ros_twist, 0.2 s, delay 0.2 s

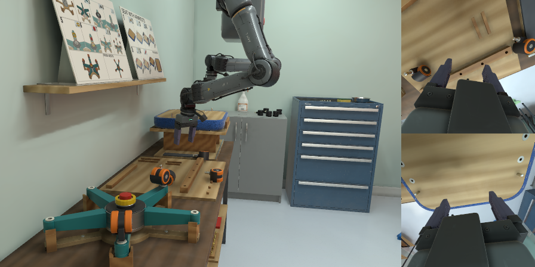R 170 -330 312, 0 0 -100, 0 -100 0, 94. L 236 156 153, 14 -11 -98, -62 -78 0, 74. Base. Camera -34 1600 474, 13 -97 -19, -99 -14 3

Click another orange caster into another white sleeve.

right_twist: {linear: {x: 0.000, y: 0.000, z: 0.000}, angular: {x: 0.00, y: 0.00, z: 0.00}}
right_gripper: {position: 0.094}
left_twist: {linear: {x: -0.060, y: -0.201, z: -0.055}, angular: {x: -0.09, y: -0.03, z: -1.68}}
left_gripper: {position: 0.074}
cmd_vel: {linear: {x: 0.000, y: 0.000}, angular: {z: 0.00}}
